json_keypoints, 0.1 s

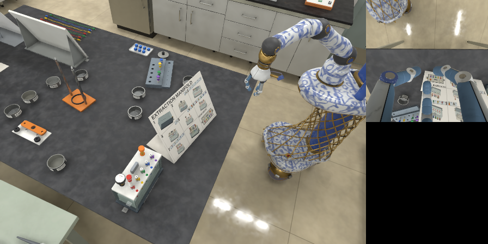R 583 292 1092, 1 0 -100, 78 63 1, 28, tips 0 -22 147, 19 11 147, -19 11 147. Base. Camera 907 1201 1924, 1 -63 -78, -100 -7 4
{"arm": {"points": [581.6, 291.9, 1211.5, 564.0, 276.9, 1091.4, 601.2, 307.1, 1091.7], "thumb": [0.0, -22.0, 146.7], "index": [19.1, 11.1, 146.5], "middle": [-18.8, 11.0, 146.8]}, "base": [0.0, 0.0, 0.000]}

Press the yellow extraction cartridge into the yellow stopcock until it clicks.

{"arm": {"points": [582.2, 292.4, 1211.1, 564.6, 277.4, 1091.0, 601.6, 307.4, 1091.3], "thumb": [0.0, -21.2, 146.8], "index": [18.9, 10.5, 146.9], "middle": [-18.5, 10.8, 147.3]}, "base": [-6.0, -5.4, 0.000]}
